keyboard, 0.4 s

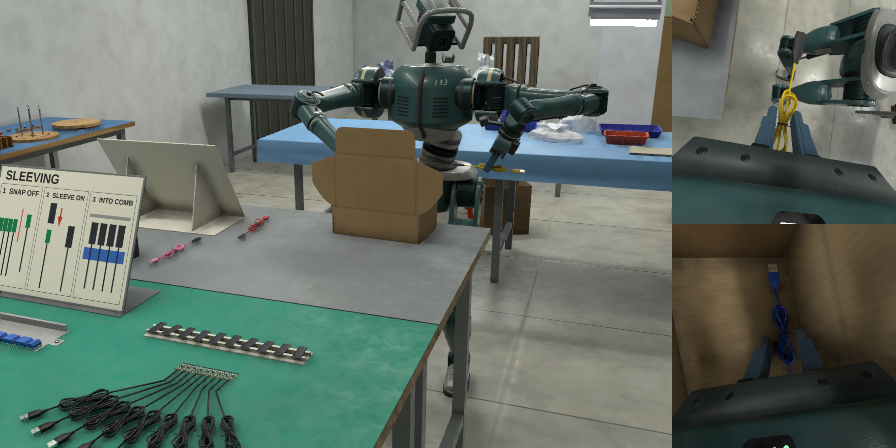R 111 608 1873, 29 82 -50, -39 -38 -84, 34. L 458 467 2009, -34 85 40, 41 -25 88, 21. Base. Camera 1436, -1 31 95, 100 2 0

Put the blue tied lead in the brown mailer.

R> a4 r23 w11 L> x20
